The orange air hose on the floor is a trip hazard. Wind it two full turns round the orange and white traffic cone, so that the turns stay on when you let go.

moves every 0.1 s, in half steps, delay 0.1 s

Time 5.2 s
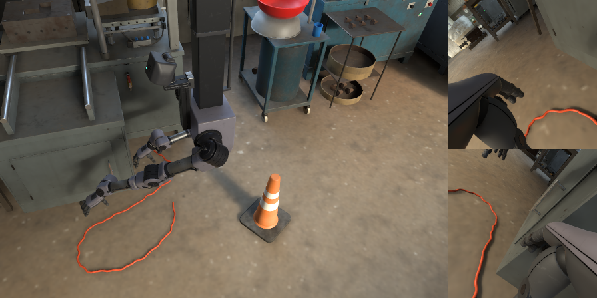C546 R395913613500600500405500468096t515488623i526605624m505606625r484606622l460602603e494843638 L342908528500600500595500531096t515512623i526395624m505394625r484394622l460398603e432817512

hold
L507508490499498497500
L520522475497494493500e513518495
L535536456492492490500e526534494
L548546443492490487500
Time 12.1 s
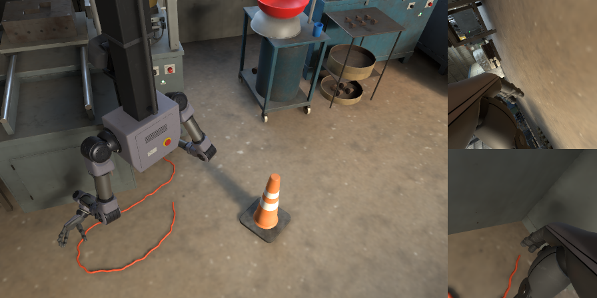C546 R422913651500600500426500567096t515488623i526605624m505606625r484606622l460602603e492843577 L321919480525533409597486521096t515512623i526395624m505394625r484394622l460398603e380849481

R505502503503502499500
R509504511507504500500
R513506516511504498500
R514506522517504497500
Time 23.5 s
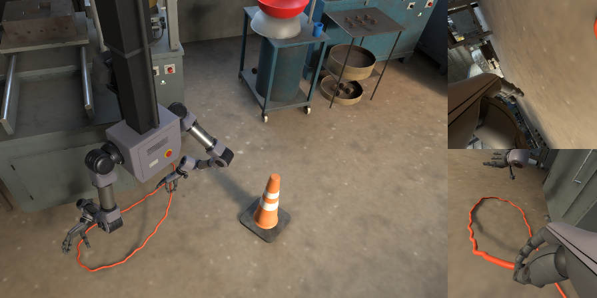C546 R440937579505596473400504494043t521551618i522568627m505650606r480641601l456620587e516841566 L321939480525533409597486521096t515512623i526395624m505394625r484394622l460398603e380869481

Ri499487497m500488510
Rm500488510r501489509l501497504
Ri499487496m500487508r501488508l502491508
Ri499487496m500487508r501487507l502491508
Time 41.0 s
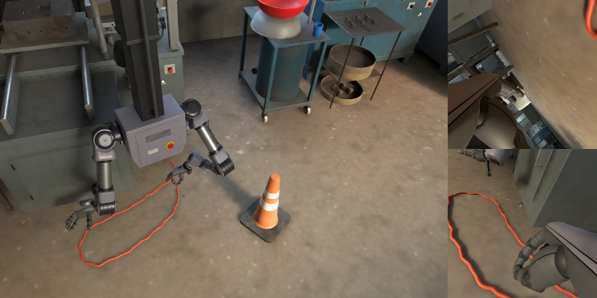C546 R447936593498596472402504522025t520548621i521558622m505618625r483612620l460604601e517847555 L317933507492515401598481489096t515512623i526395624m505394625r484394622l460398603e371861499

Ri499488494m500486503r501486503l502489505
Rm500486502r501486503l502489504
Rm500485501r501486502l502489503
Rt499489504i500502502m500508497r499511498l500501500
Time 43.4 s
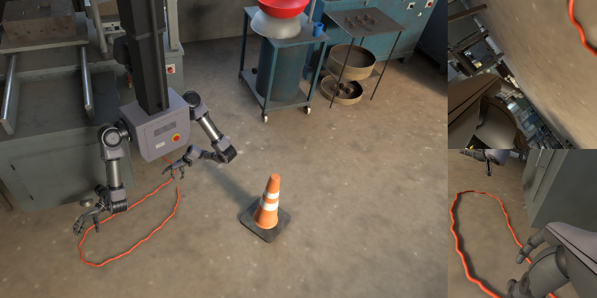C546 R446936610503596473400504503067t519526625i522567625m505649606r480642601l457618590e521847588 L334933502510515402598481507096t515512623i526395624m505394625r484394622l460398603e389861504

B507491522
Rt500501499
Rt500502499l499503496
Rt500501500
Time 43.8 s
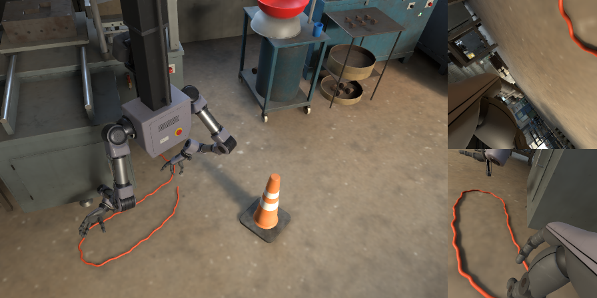C546 R444936614504596472400504498066t519528623i522567625m505649606r480642601l456619589e521847594 L339933500515515402597481513096t515512623i526395624m505394625r484394622l460398603e392861505

hold
Rl499503496
hold
hold
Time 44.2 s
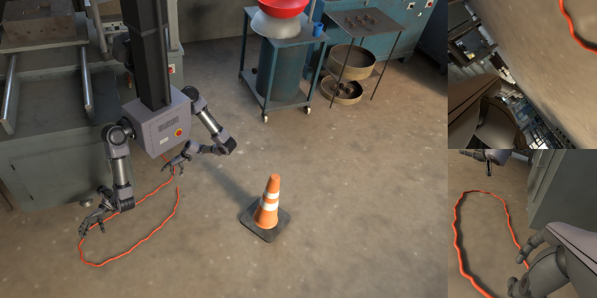C546 R444936614504596472400504498065t519528623i522567625m505649606r480642601l456620588e521847594 L338933500515515402597481512096t515512623i526395624m505394625r484394622l460398603e392861505

Rl499503496
hold
hold
R501510503
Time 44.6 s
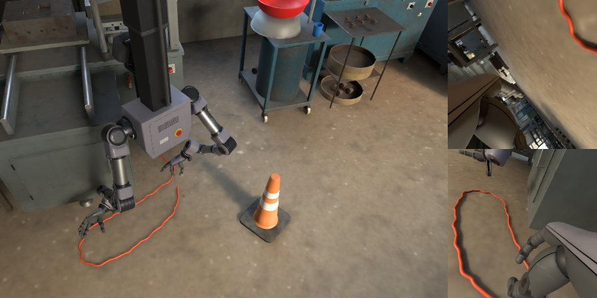C546 R444936614504596472400504498065t519528623i522567625m505649606r480642601l456621587e521847594 L338933500515515402597481513096t515512623i526395624m505394625r484394622l460398603e392861505

R501526506499500502500
R500544507
R498556506499500504500
R498566506499500504500
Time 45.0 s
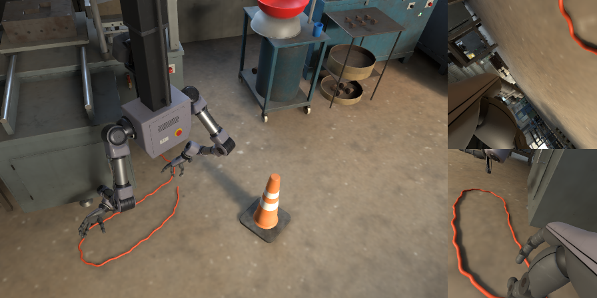C546 R444944615503596472400503498065t519528623i522567625m505649606r480642601l456621587e516851595 L339933500515515402597481512096t515512623i526395624m505394625r484394622l460398603e392861505

R500576507499502504500
R501582506
R502580501501502503500
R499578497
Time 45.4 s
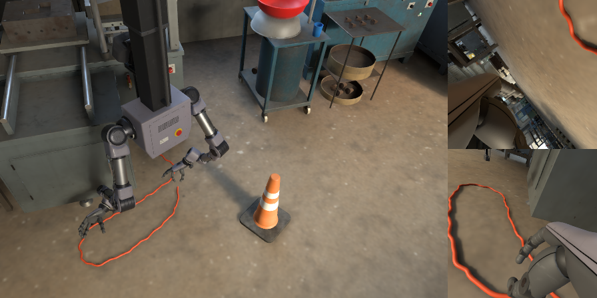C546 R444960616500596471400499499065t519528623i522567625m505649606r480642601l456621587e506858598 L339933500515515402597481512096t515512623i526395624m505394625r484394622l460398603e392861505

R497574493502502501500
R498572489
R501566484
R501558481504500498500
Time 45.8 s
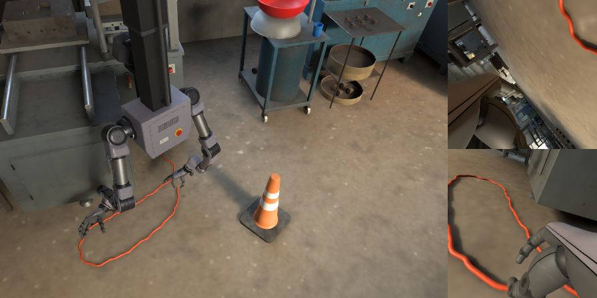C546 R444977614498596471400498500065t519528623i522567625m505649606r480642601l456621587e494865603 L338933500515515402597481512096t515512623i526395624m505394625r484394622l460398603e392861505

R501548481
R501536481502500497500
R503526485
R501516491499498497500
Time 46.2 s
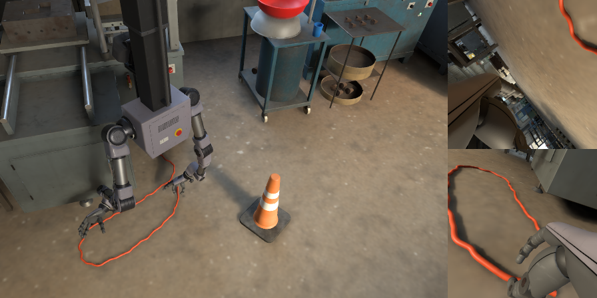C546 R444986610499596472400499500065t519528623i522567625m505649606r480642601l456622586e486868606 L338933500515515402597481512096t515512623i526395624m505394625r484394622l460398603e392861505

hold
R500502500
hold
hold
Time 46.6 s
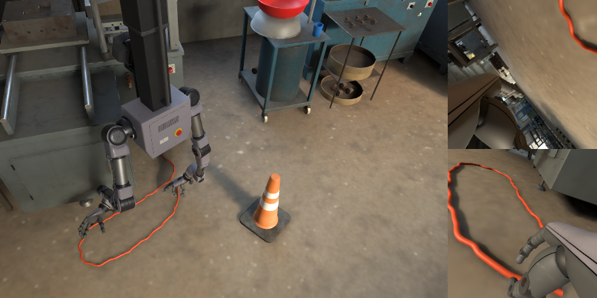C546 R444988610500596472400500500065t519528623i522567625m505649606r480642601l456622586e484869607 L338933500515515402597481512096t515512623i526395624m505394625r484394622l460398603e392861505

R501506498
R501518498l500501499
R500526500503502499500
R499524502
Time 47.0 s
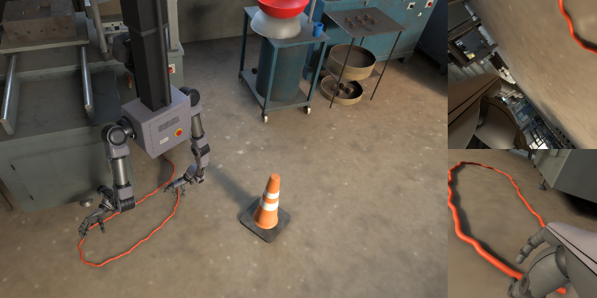C546 R445991609500596472400500500065t519528623i522567625m505649606r480642601l456622586e479870610 L339933500515515402597481512096t515512623i526395624m505394625r484394622l460398603e392861505

R499518502
R500512500l500499500
hold
Rt499499499l500498502
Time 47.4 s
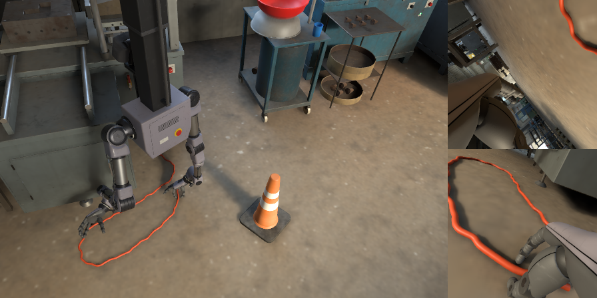C546 R444994610500596473400500500065t520528623i522568625m505649606r480642601l456622586e474871614 L338933500515515402597481512096t515512623i526395624m505394625r484394622l460398603e392861505

Ri500499500
Rt498499500
Rt499496501
Rt500498500i499494500
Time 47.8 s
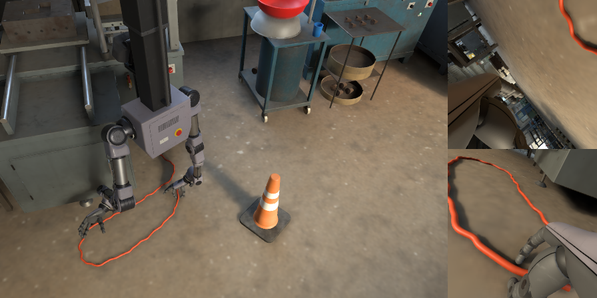C546 R444994610500596473400500500066t519527623i522566625m505649606r480642601l456620588e474871614 L338933500515515402597481512096t515512623i526395624m505394625r484394622l460398603e392861505

Rt500516499i499493500
Rt500523496
hold
Rt501510497
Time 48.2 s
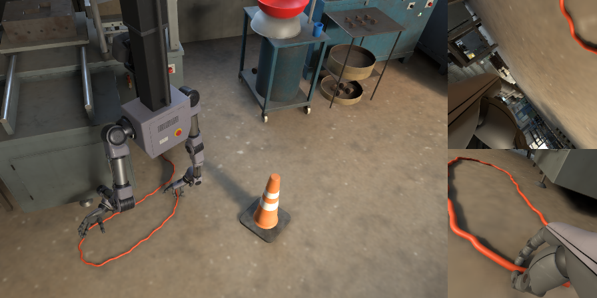C546 R443994610499596473400499500051t519540622i522564626m505649606r480642601l456620588e474871614 L338933500515515402597481512096t515512623i526395624m505394625r484394622l460398603e392861505

Rt502509497
hold
hold
hold
R506500499
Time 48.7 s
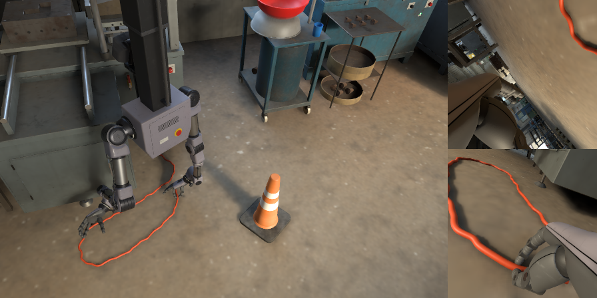C546 R444994610499596473400499500050t519542622i522565626m505649606r480642601l456620588e474871614 L338933500515515402597481512096t515512623i526395624m505394625r484394622l460398603e392861505

R506492499
R504482498500500500500
R504472498499500502500
R501462498
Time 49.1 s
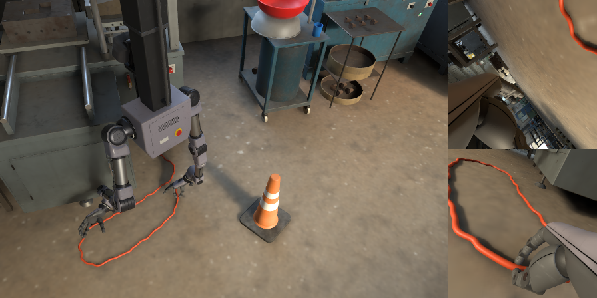C546 R444990609499596473400500500050t519542622i522565626m505649606r480642601l456620588e482869608 L339933500515515402597481513096t515512623i526395624m505394625r484394622l460398603e392861505

R499452502
R499442502500500500500
R500438500
R500432500500500500500
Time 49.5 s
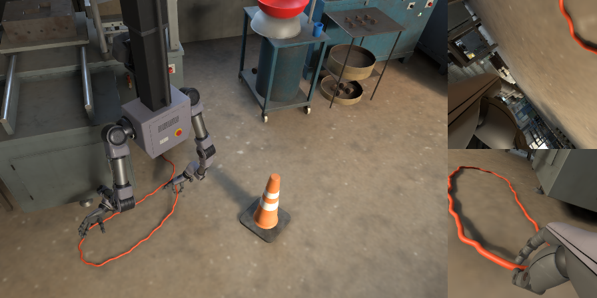C546 R444978609500596473400500500050t520543622i522566626m505649606r480642601l456620588e495864599 L338933500515515402597481513096t515512623i526395624m505394625r484394622l460398603e392861505

R500426500t501506497
R500420500
R499414502
R499410502
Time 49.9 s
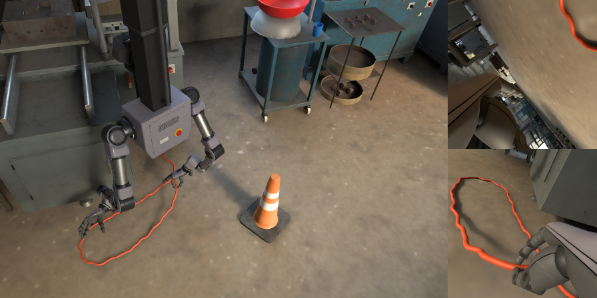C546 R444960609500596473400500500049t520543621i522566627m505649606r480642601l456620588e507855591 L338933500515515402597481513096t515512623i526395624m505394625r484394622l460398603e392861505

R500412500
R500418500
R500428500498500503500
R498444499
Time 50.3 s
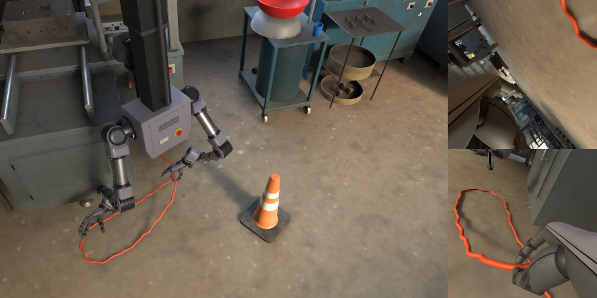C546 R444943609500596473400500500049t520544621i522566627m505649606r480642601l456620588e517847589 L339933500515515402597481513096t515512623i526395624m505394625r484394622l460398603e392861505

R498458499
R500478500
hold
hold
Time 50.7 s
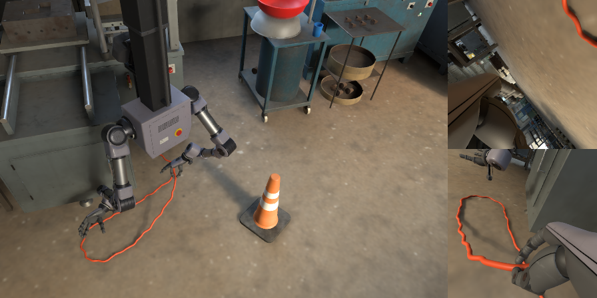C546 R444937609499596473400499500049t521544621i522566627m505649606r480642601l456620588e520844588 L338933500515515402597481513096t515512623i526395624m505394625r484394622l460398603e392861505

hold
Rm500488510r501489510l501496504
Rl501497504
Rm500488509r501489509l501497504
Rm500487508r501488508l502491508
